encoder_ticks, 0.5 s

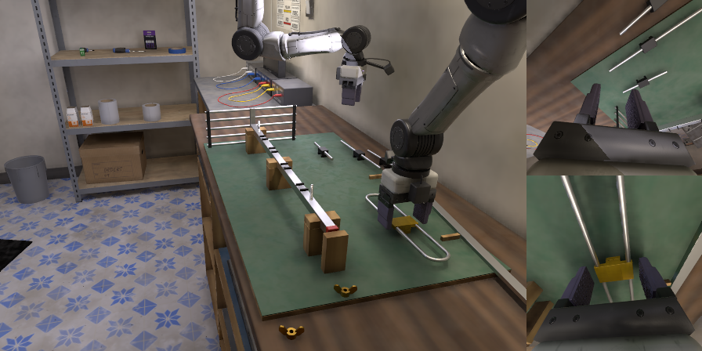R joints 34 55 -113 97 24 -39 -4, 195 -343 42, 0 0 -100, 100 -3 0, 72. L joints -2 18 -36 111 13 -98 -6, 310 130 169, 0 0 -100, -71 -71 0, 42. Torso joints 671. Base. Camera -277 -950 463, 25 87 -41, 96 -28 0
2437,2674,767,3156,2320,1601,2000,72,2024,2249,1642,3306,2196,933,1982,42,671,0,0,2048

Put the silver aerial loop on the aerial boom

2437,2663,759,3138,2318,1611,2007,32,2024,2249,1642,3306,2196,932,1982,42,671,0,0,2048
